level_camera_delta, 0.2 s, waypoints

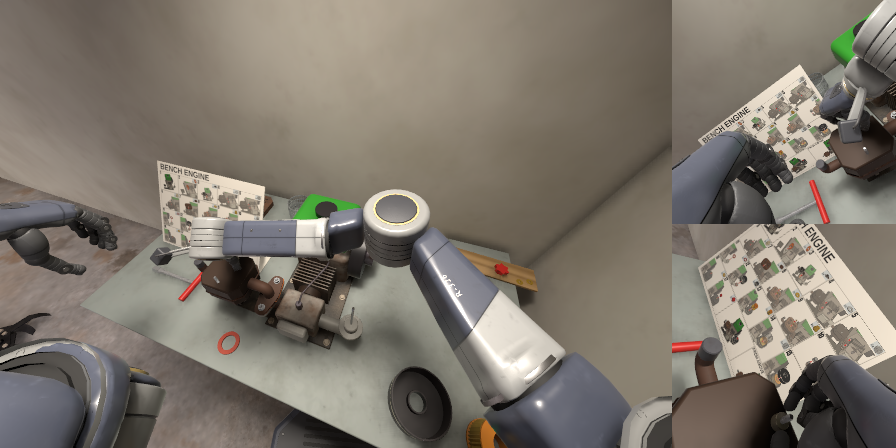R -262 504 341, 0 100 0, -35 0 94, 10, tips 17 29 106, 17 65 108, 7 43 74, -10 39 64, -22 39 58. L -411 314 218, 1 100 0, -25 0 -97, 35, tips 15 -22 124, 21 -72 126, 4 -72 125, -13 -73 121, -28 -74 110. Base. Head 5 47. Camera 676, 0 73 68, 100 0 0

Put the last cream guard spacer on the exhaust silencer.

R502473500500501500502t500498500i500503500m500500500r500501501l500500502 Lt500500501i500500500m500500500r500500500l499501500 B500500500
